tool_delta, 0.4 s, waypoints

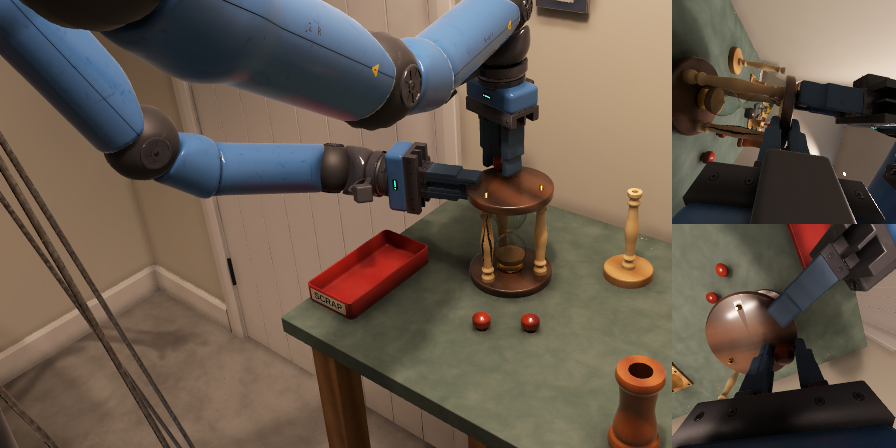R 173 549 1020, 0 100 0, -51 0 86, 31. L 126 572 1001, 90 0 -44, 0 -100 0, 13. Base. Camera 718, -6 52 85, 99 12 0

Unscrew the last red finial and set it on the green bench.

R499500500500500602500 L500500500500500500487 B500500500
